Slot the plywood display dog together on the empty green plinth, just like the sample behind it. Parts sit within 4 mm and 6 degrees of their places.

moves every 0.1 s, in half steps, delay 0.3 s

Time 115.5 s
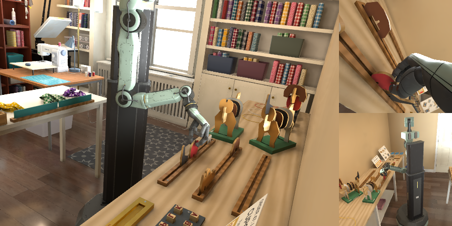C517 R546632558475587457587500450013t520539649i530570650m508573650r487548580e451598614

Rt500499500i500501500m500495500
Rm500495500
Rt500506499i499495499m500498499
Rt501517495i499490497m500495497r500500497
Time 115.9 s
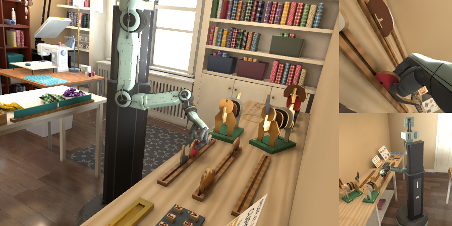C517 R547635558475587457587500450007t520541649i531566651m508567650r487548580e450598614

Rt502526491i498486495m499492495r500500496
Rt503527490i497486495m499489494
R499496502r500500496
R499474502i496486494
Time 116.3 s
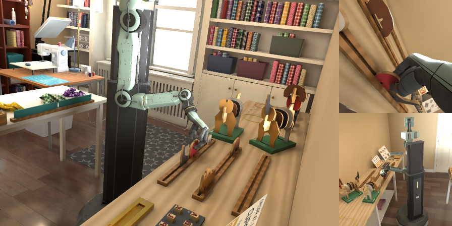C517 R547635558476587457587500450004t520542649i531565650m508566650r487548578e450598614

R501452508500498500500r500500497
R508442535500490500500i497485494r500501497
R517442562500482500500
R520446580500476500500r500501497
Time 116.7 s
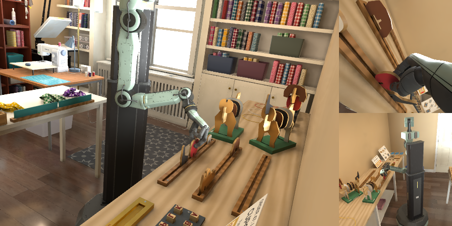C517 R547629559476587456587499451003t519543649i531565650m509565650r487548574e451598614

R521450589502474501500
R521454592500474503500r500501497
R521454592502474501500
R523454590502474501500
